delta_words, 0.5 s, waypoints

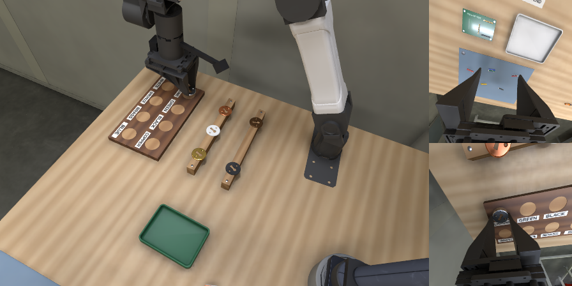R -37 520 538, 0 100 0, -42 0 -91, 31. L -237 447 -46, 6 100 0, -34 2 -94, 75. Camera 557, 4 81 58, 100 -5 0

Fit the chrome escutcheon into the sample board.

R left 4 down 8 away 3 tipleft 1 close 1
